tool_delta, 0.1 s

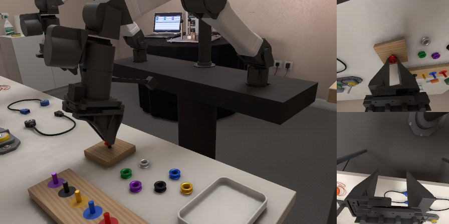R -390 227 1016, -5 100 5, 74 7 -66, 75. L -138 265 511, -20 97 -17, 67 1 -74, 21. Camera 308, -1 38 92, 100 4 0

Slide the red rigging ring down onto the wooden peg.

R500500500 L502500505500500500495
